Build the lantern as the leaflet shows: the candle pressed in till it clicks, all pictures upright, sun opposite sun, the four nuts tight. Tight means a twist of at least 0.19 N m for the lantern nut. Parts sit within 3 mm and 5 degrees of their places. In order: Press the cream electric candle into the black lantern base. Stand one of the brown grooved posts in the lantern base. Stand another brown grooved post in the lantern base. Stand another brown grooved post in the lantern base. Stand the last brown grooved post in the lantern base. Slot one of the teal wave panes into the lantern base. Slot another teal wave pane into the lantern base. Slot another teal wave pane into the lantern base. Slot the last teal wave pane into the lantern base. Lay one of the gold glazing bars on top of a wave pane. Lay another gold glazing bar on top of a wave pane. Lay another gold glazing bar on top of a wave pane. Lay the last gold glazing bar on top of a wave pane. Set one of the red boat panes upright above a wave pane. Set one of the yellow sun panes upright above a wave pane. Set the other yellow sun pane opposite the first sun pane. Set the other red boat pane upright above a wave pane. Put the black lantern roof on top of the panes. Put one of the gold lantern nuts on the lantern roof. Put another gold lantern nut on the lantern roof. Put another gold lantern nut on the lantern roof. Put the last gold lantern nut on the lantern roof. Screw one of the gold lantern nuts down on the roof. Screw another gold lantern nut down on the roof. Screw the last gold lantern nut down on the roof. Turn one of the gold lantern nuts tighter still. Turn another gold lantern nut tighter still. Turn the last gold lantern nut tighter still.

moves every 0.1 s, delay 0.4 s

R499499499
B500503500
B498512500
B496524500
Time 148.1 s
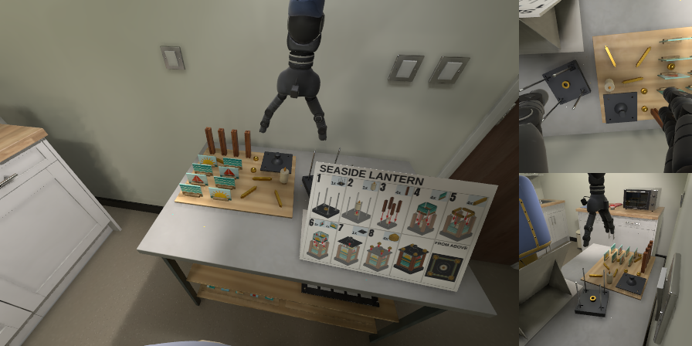C542 R529576386500600501405500532152t500408677i515590678m485590678e617484322

B495537500
B493547500
B492555499
B491561500
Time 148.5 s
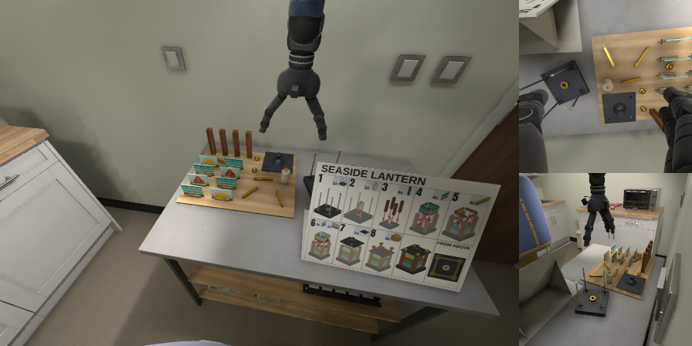C542 R528576386499600501405499532152t500408677i515590678m485590678e617484322

B491565500
B490566500
B490565500
B491561500
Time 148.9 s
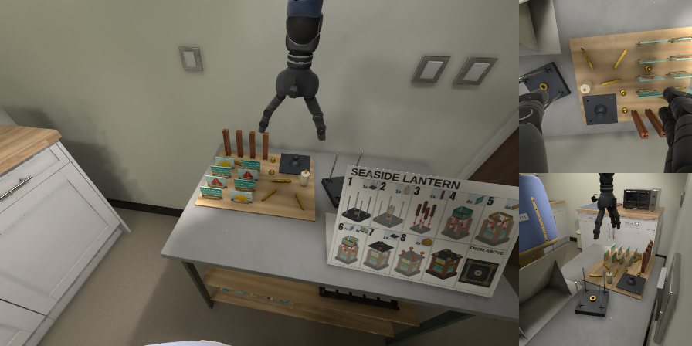C542 R528576386500600501405500532152t500408677i515590678m485590678e619484322

B493554500
B494545500
B495534500
B496522500
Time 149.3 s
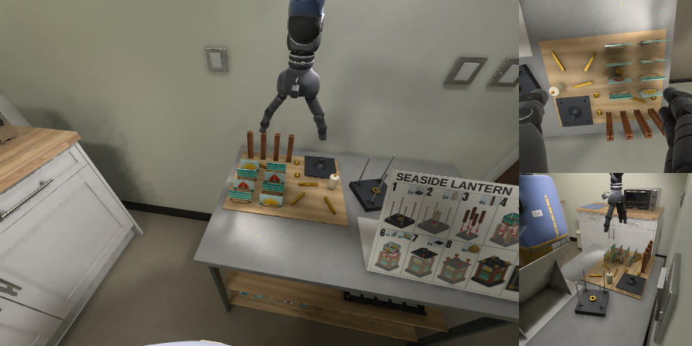C542 R529576386500600501405500532152t500408677i515590678m485590678e618484322

B498510500
hold
hold
hold
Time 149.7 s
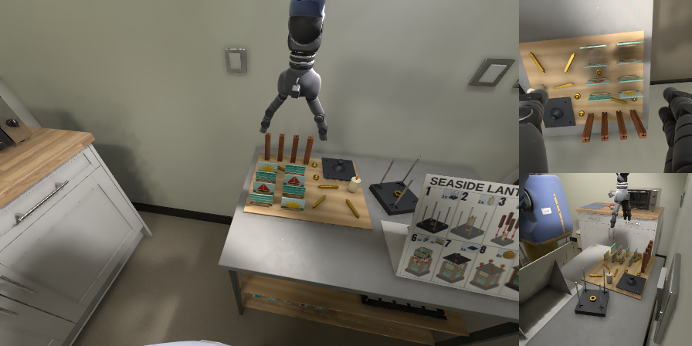C542 R529576386500600500405500532152t500408677i515590678m485590678e619484322

hold
hold
R501495499t500508500i500492500m500492500e500495497
R507491499500499500500t500512500i500488500m500488500e502487491
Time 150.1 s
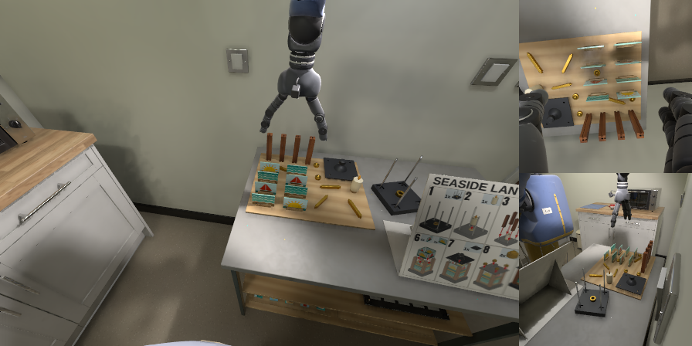C542 R529576386500600501405499532152t500408677i515590678m485590678e617484322

R519491499500498500500t500511500i500489500m500489500e507478482
R531497499500497500500t500509499i500490499m500490499e511473475
R544506500500495500500t500506500i500489500m500489500e515471468
R552513500500494500500t500506500i500489500m500489500e517473467
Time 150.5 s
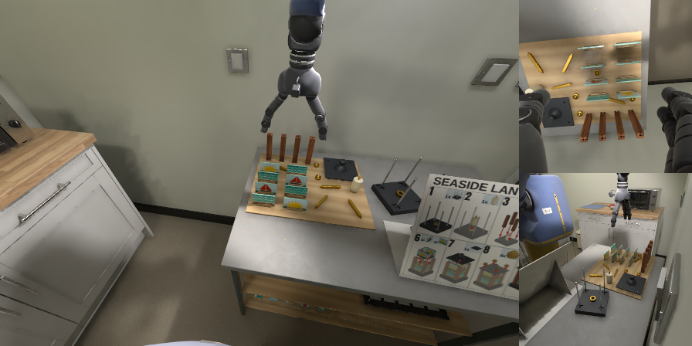C542 R530575386500600501405500531144t500416677i515582679m485582679e617481320

R555519499500494500500t500506500i500488500m500488500e523488474
R555521500500494500500t500507500i500489500m500489500e530504483
R554526500500494500500t500508500i500489500m500489500e533515488
R552528500500494500500t500508500i500488500m500488500e532517490
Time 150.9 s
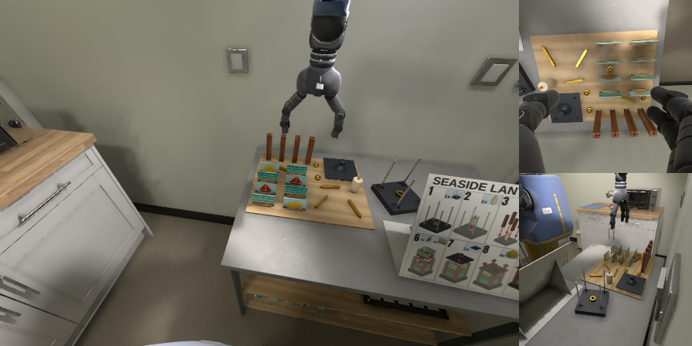C542 R551578386500600500403500524118t500427677i515567678m485567678e622469308

R549531498500494499500t500509500i500488500m500488500e534525493
R548532498501495499500t500509500i500488500m500488500
R545536499500495499500t500509500i500488500m500488500
R541538499500496499500t500509500i500488500m500488500
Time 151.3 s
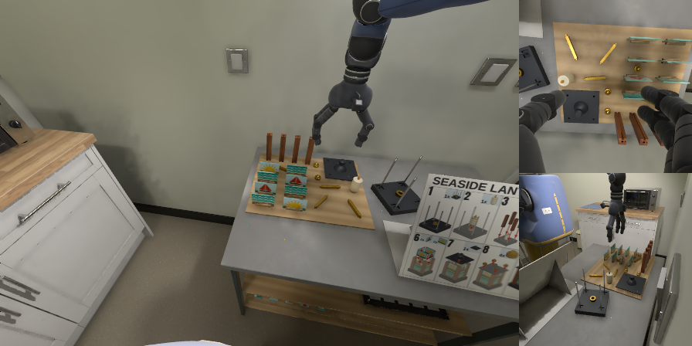C542 R573590386499600500401499515094t500436677i515553678m485553678e635472301

R531537500500497499500t500509500i500495500m500495500e517522499
R522533499501497500500t500511500i500495500m500495500e513520501
R510523499t500512500i500496500m500496500
R504514498t500512500
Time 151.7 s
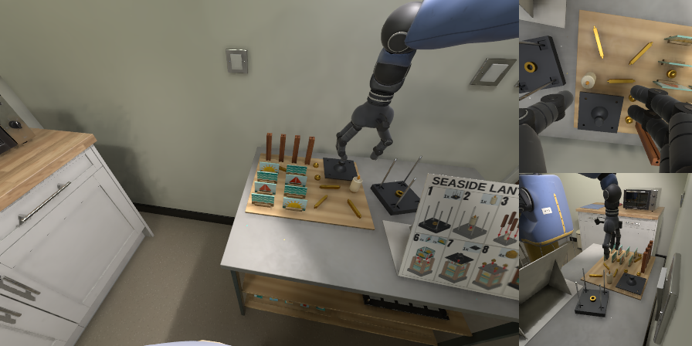C542 R590603386500600500400500509072t500446677i515540678m485540678e647483299

R500506499t500505499i500494499m500494499
R498501500500500499500t500503500i500499500m500499500
Rt500502500
hold
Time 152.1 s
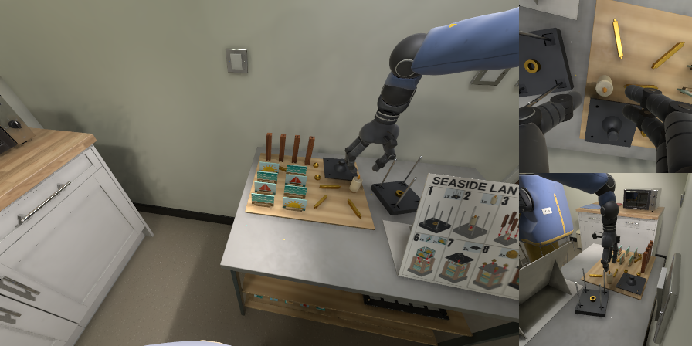C542 R597614386499600500400499506052t500460677i515535678m485535678e651489299

Rt500502500i500501500m500501500
hold
R499497499
R497497499
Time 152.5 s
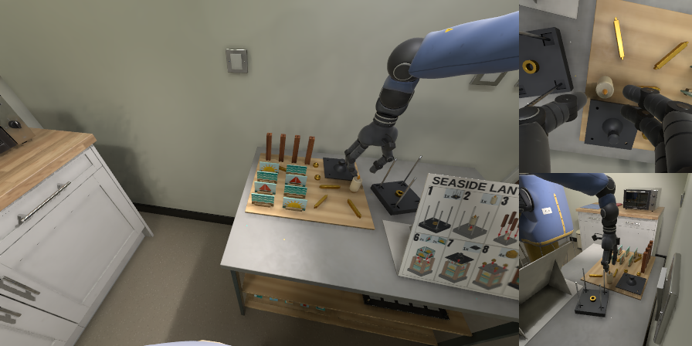C542 R597615386500600500400500506047t500464677i515533678m485533678e650489300

R497497499
hold
hold
hold
R499503500
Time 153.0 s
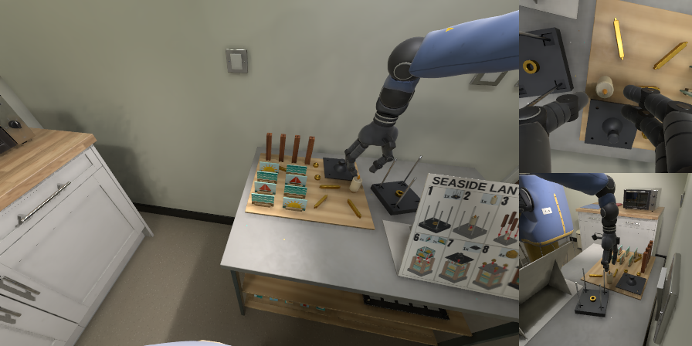C542 R596615386500600500400500506047t500465677i515534678m485534678e650489300

R500509500501500500500
R500517501
R500523500e503515507
R500526500e502515508
R500523500e502515507
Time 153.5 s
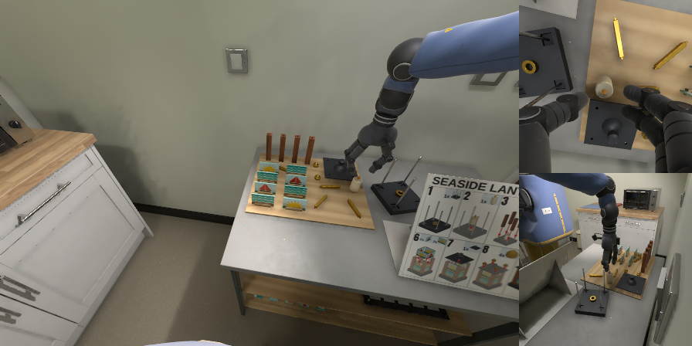C542 R596616386500600500400500506047t500465677i515534678m485534678e651490300

R499517499e503513505
R498511499e502510504
R499504499
hold
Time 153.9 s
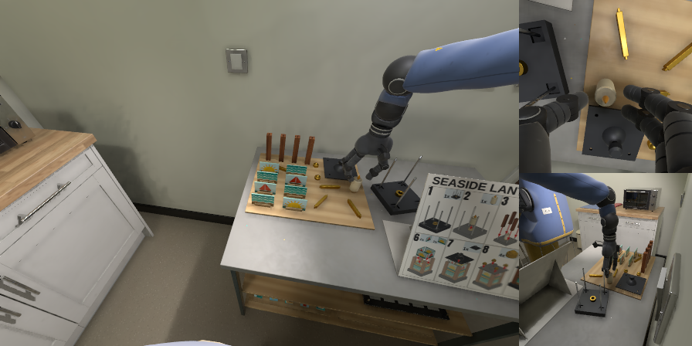C542 R597627387500600500400500506047t500465677i515534678m485534678e651495303

hold
hold
Rt500506500i500495500m500495500
hold
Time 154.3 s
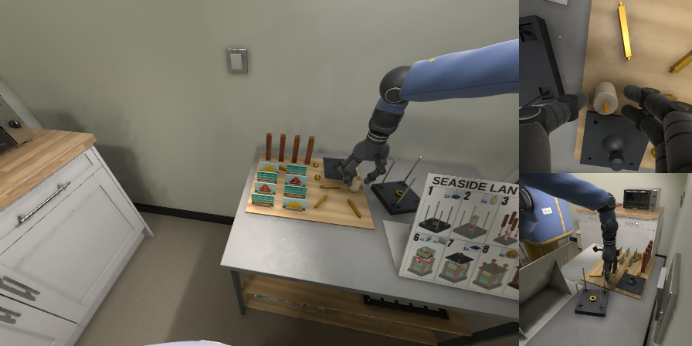C542 R597630387500600501400500506047t500465677i515534678m485534678e652497304

Rt500506500i500495500m500495500
Rt500506500i500495500m500495500
Rt500506500i500495500m500495500
Rt500506500i500495500m500495500
Rt500506500i500495500m500495500
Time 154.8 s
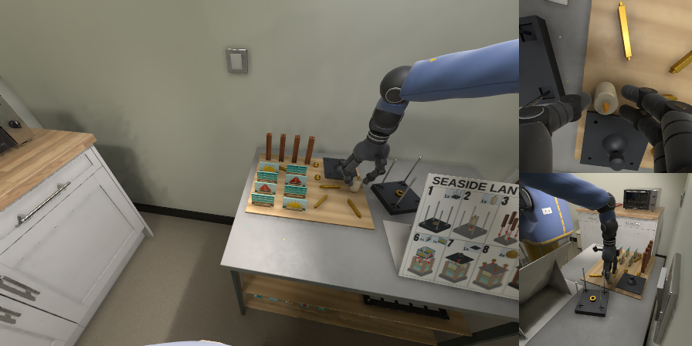C542 R597630387500600501400500506037t500470677i515529678m485529678e652497304

Rt500501500i500495500m500499500
Rt500502499i500499499m500498499
Rt500510496i500494497m500492497
Rt500518493i500489496m500487496
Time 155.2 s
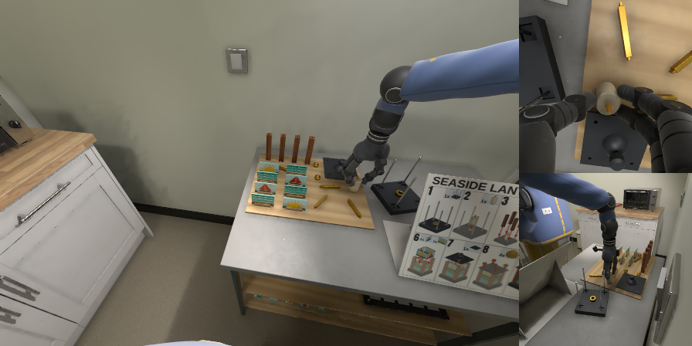C542 R597630387500600501400500506026t500476677i515524678m485525679e652497304

hold
R499495499i500489497
R499489499501500500500i500488496m500487496
R500478500t500516494
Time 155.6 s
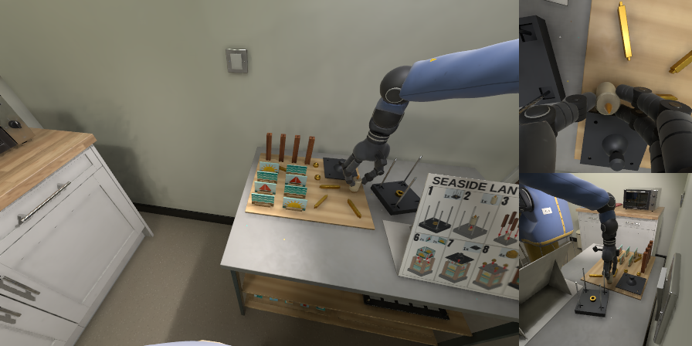C542 R597630387500600501400500506023t500478676i515523678m485524678e652497304

R501466499m500486496
R506454498500499500500i500487496e499476485
R513444496500498500500t500517493m500486495e500471479
R522439494500497500500t500519492i500486495m500484494e504471473
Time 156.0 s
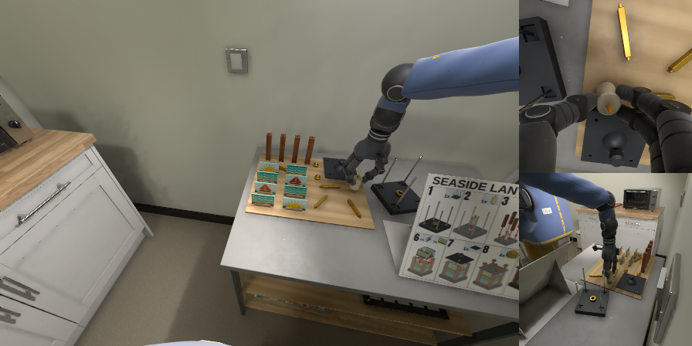C542 R597626387500600502400500506023t500478676i515523678m485524678e652495302

R531441492499495501500t500521491i500484495m500483494e507474469
R541450490499494501500
R548463488499493501500
R550483487499493500500e516497474
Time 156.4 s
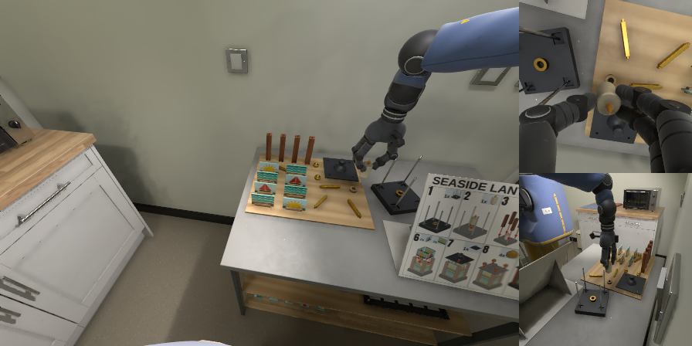C542 R603605385500600502400500503022t500478676i515522678m485524678e654484292

R546507487499493500500e517507482
R537531489499494500500e518518491
R527550492500496500500e518527500
R517557495500497499500e520539506
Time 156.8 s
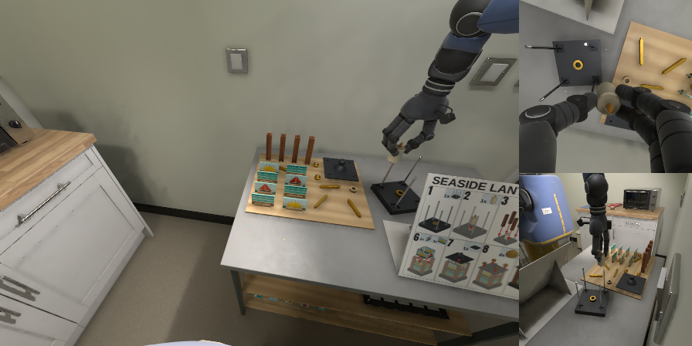C542 R622589381498600502400498494022t500478676i515522678m485524678e659478278

R508553496e522547508
R503542497e521547506
R500527498501500500500e515535504
R498514499
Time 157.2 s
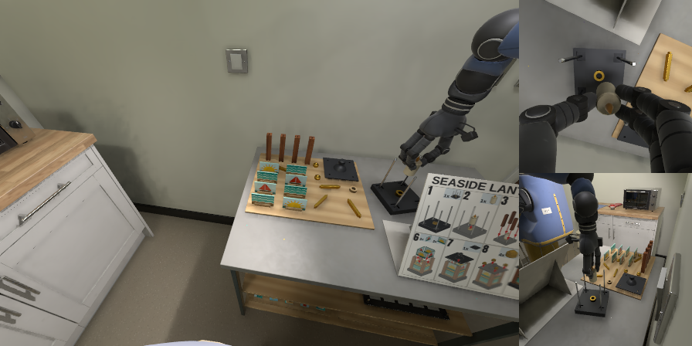C542 R634608377497600500401497487022t500478676i515522678m485523678e667488277

hold
hold
hold
hold
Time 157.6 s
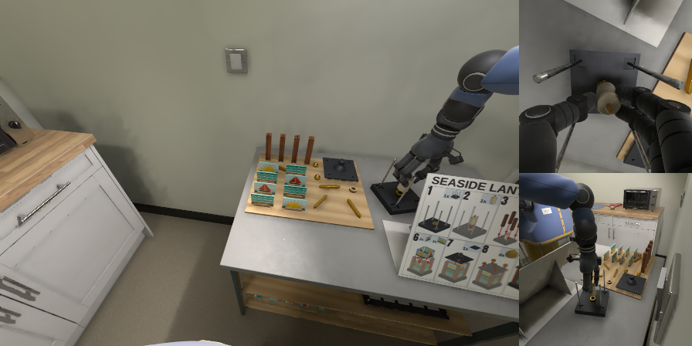C542 R635622377497600501401497486022t500478676i515522678m485523678e672502278

R501501499499500501500
R502502499499500502500
R502504500499500502500
R501505500
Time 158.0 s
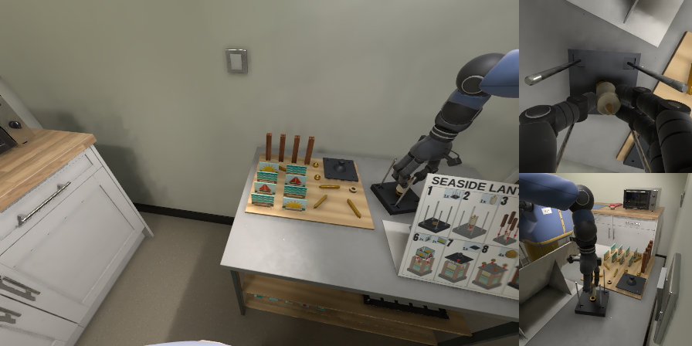C542 R635622377497600501401497486022t500478676i515522678m485523678e673502278

R499505499500500501500
R498503499
hold
hold
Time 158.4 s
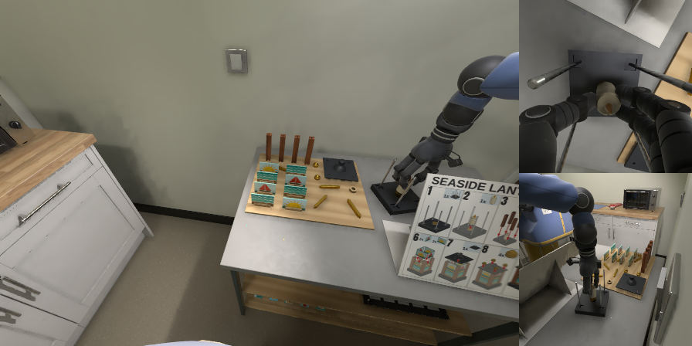C542 R636624377495600499401495486022t500478676i515522678m485524678e673504279

R498499499
R498497499
R498495499
R498493499
R499494499
hold
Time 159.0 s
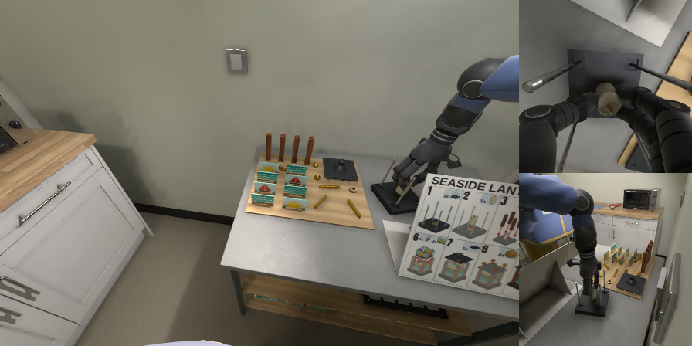C542 R636624377494600500401494486022t500479676i515523678m485524678e674504278

hold
hold
R499499499499500501500
R499500499
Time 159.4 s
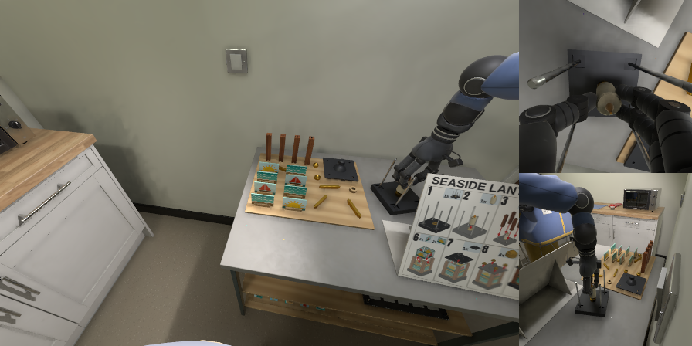C542 R636623377494600500401494486022t500479676i515523678m485524678e674504278

R499502499
R499503500
R499503500t500520492i500484494
R499503499
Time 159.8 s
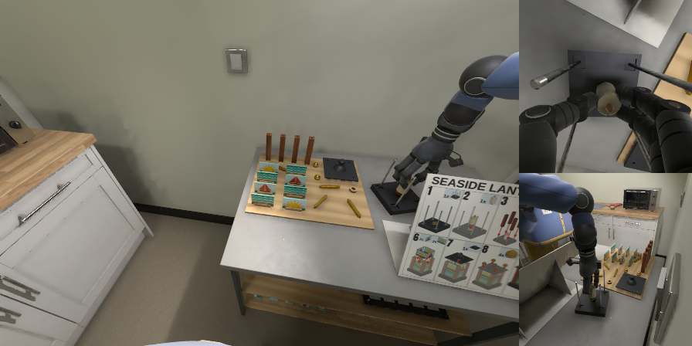C542 R636623377493600499401493486022t500479676i515523678m485524678e674504278

hold
hold
R499501499
R499499499
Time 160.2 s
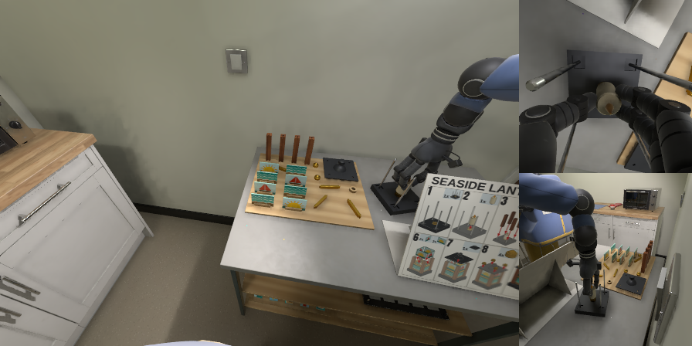C542 R637624377493600499401493486022t500479676i515522678m485524678e674505279

R499496499
R499495499
R499495499500500500500
hold
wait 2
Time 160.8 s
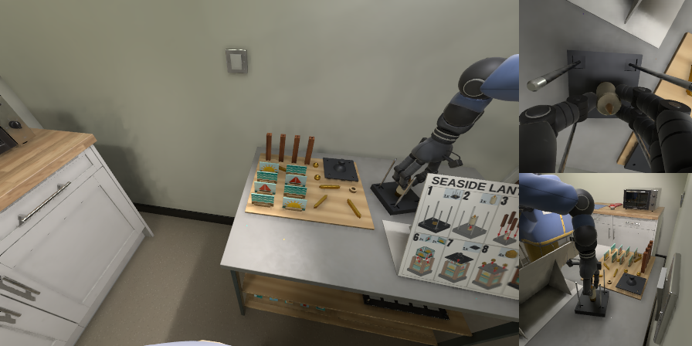C542 R636624377493600499401493486022t500478676i515522678m485524678e674504278

R499500500
R498502500501500499500
R498504499
R498504499
R499503499
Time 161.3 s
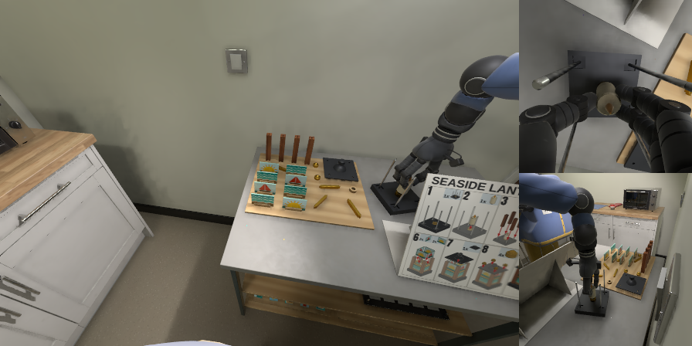C542 R637623377493600499401493486022t500478676i515522678m485524678e674504278

hold
hold
R499501499
R499499499
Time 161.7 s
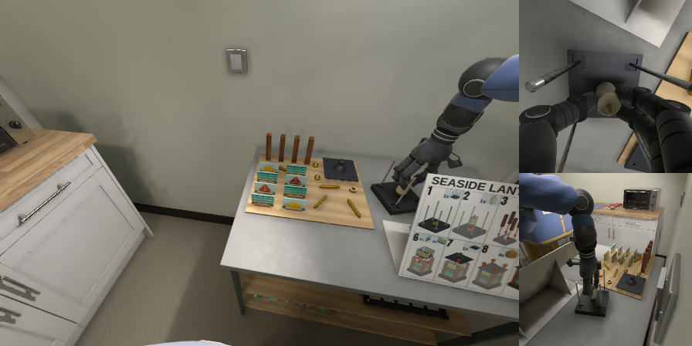C542 R636624377494600500401494486022t500478676i515522677m485524678e674505279

R498496499
R498495499
R499495499
hold
hold
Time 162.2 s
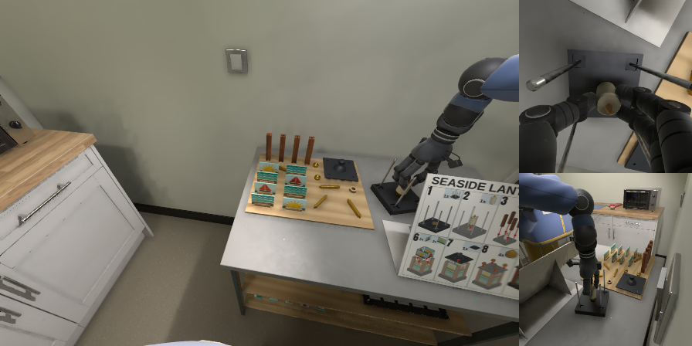C542 R637624377493600499401493486022t500478676i515522677m485524678e674505278

hold
R498501499
R498503499e499501502
R498504499
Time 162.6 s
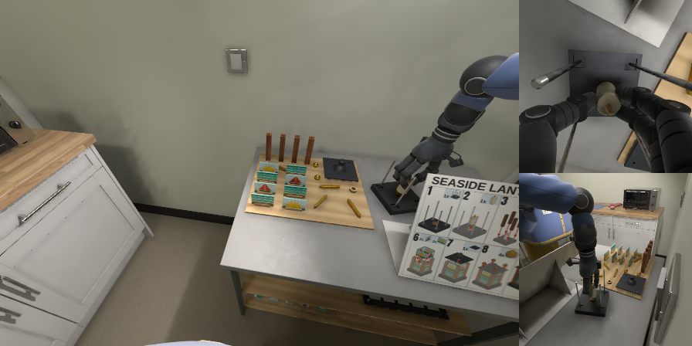C542 R637623377493600499401493486022t500478676i515522678m485523678e674504278

R499503499
hold
R499503499
R499503499500500499500
hold
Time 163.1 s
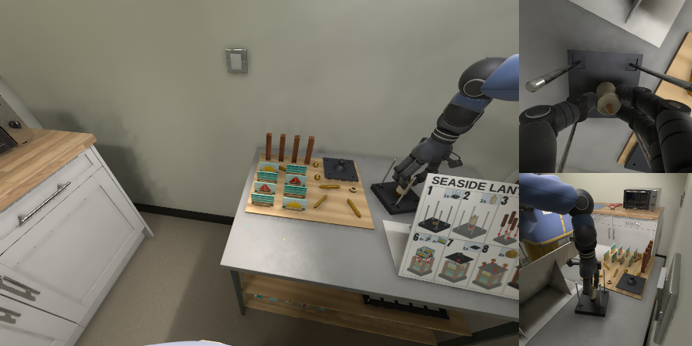C542 R637624377494600499401494486022t500478676i515522677m485524678e674504278

hold
R499501499
R499499499
R498496499
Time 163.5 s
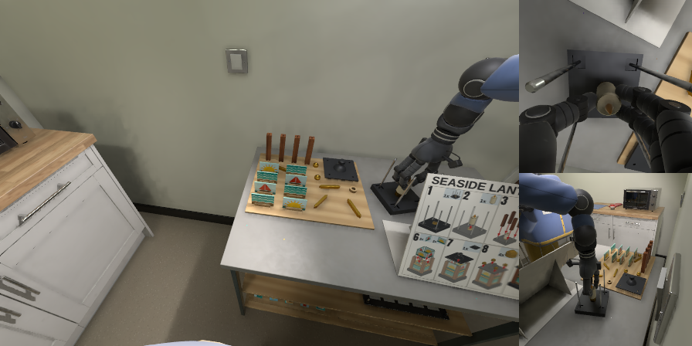C542 R637624377494600500401494486022t500478676i515522677m485523678e674504279

R498495499
R498495499
hold
hold
hold
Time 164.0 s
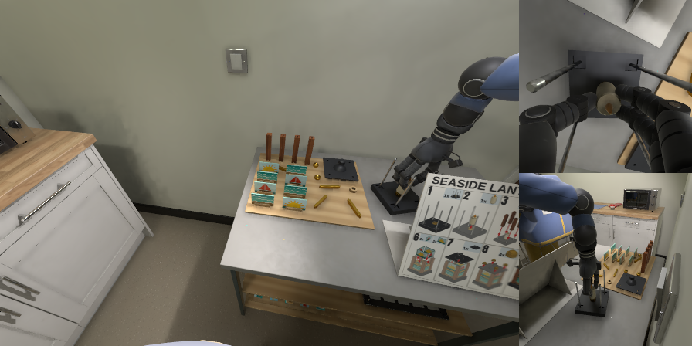C542 R636623377494600499401494486022t500478676i515522677m485523678e674503278

R499501500
R499503500
R499504500
R499503499501499500500
hold
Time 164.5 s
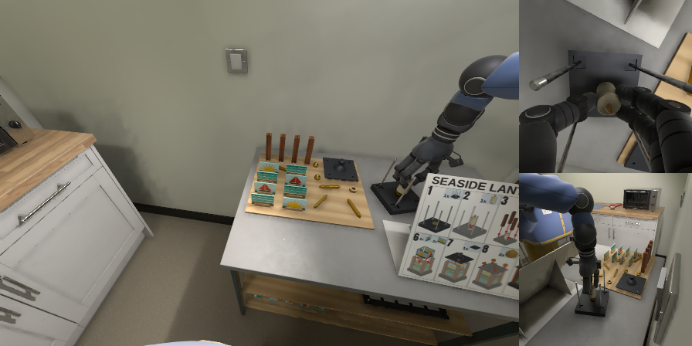C542 R636623377494600499401494486022t500478676i515522677m485523678e674503278

R499503499
hold
hold
R499501499
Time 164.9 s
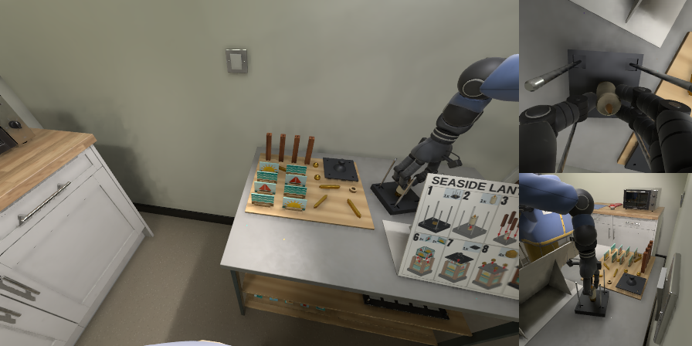C542 R637624377494600500401494486022t500478676i515522677m485523678e674504278

R499498499
R499496499
R498495499
R498495499
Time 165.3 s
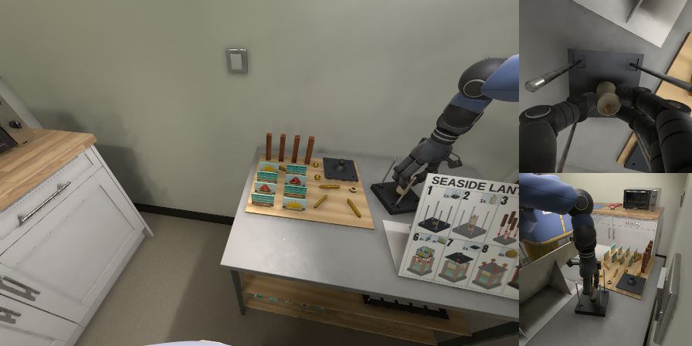C542 R637624377494600500401494485022t500478676i515522677m485523678e674504278

hold
hold
hold
R499501499
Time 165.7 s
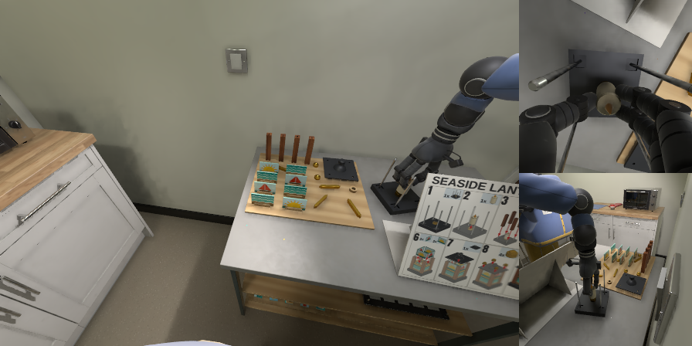C542 R636623377494600500401494485022t500478676i515522677m485523678e674504278

R499503499500501500500
R499504499
R499503500
Rt500519493m500482494
hold
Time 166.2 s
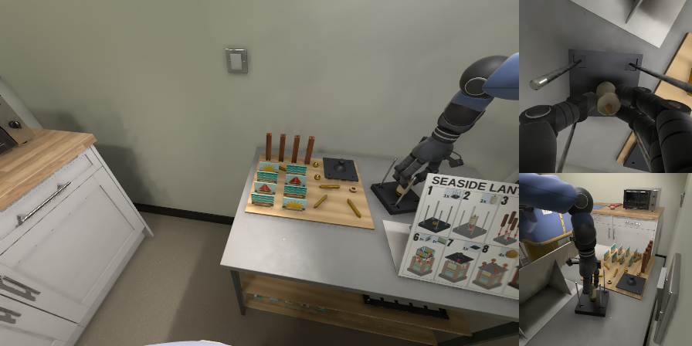C542 R636624377494600500401494486022t500478676i515522677m485523678e674504278

R499503499
hold
hold
R499501499
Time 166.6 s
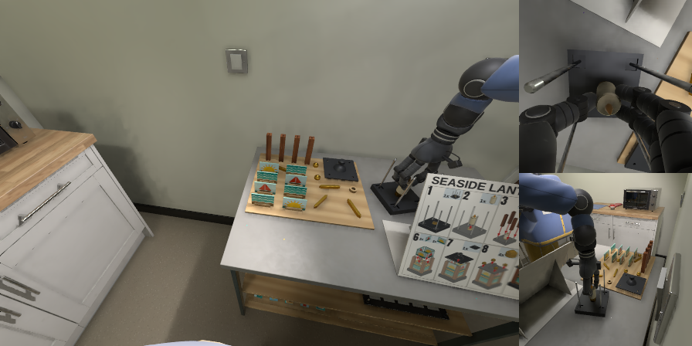C542 R637624377494600500401494486022t500478676i515522677m485523678e674505278

R499498499
R499496499
R498495499
R498495499
hold
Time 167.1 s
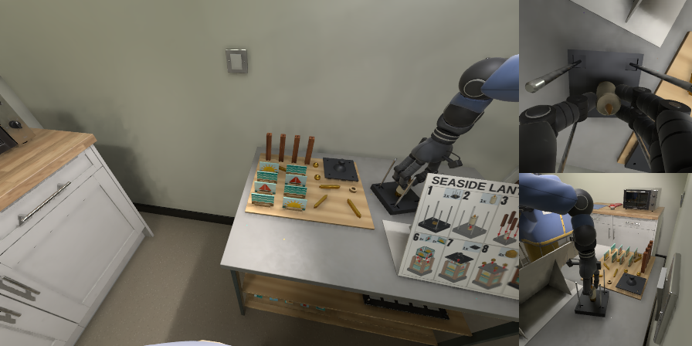C542 R637624377494600500401494486022t500478676i515522677m485523678e674505278

hold
hold
R499499500501500499500
R499499501501500498500
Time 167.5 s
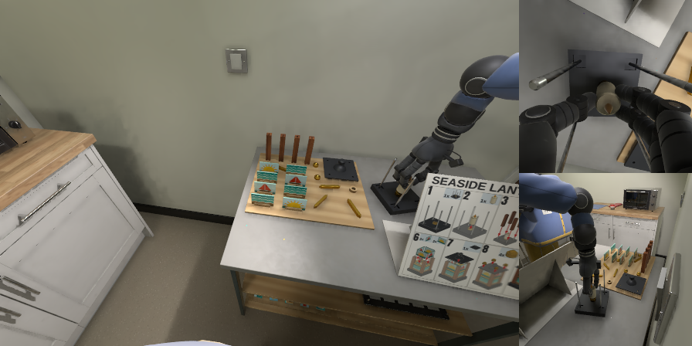C542 R636623377494600500401494486022t500478676i515522677m485523678e674504278

R499501501
R499503500500500499500
R499503499e499501503
R499502499
hold
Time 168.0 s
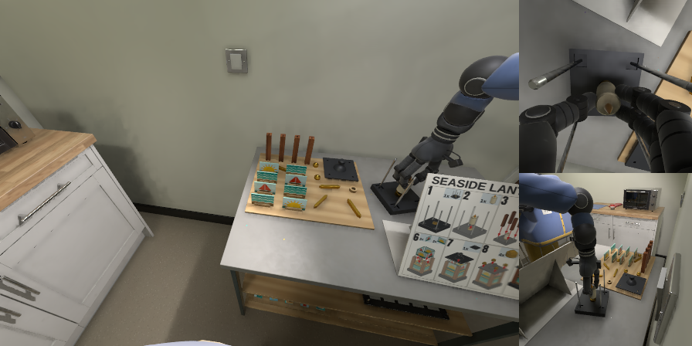C542 R636623378496600501401496486022t500478676i515522677m485523678e674504278

hold
hold
R499500500
R499503499
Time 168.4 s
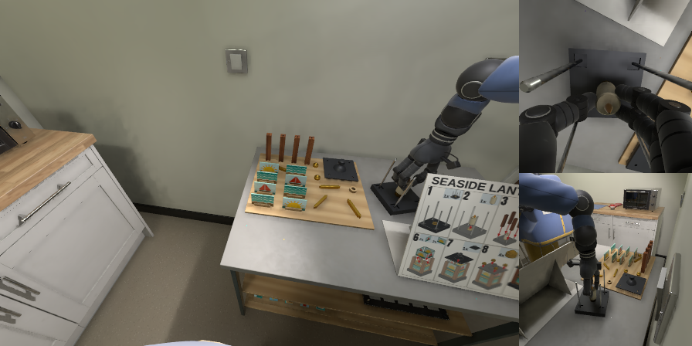C542 R637625377496600501401496486022t500478676i515522677m485523678e674504278

R499505499
R499504499
R499503499
hold
hold
